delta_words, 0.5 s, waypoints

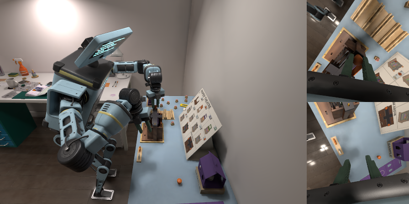R -42 559 628, 31 95 -1, 94 -31 -13, 40. L 12 612 928, 0 100 0, 90 0 44, 22. Base. Camera 778, 0 53 85, 100 0 0

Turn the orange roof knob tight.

R right 0 close 1 L right 0 ccw 7 open 15 B500500500
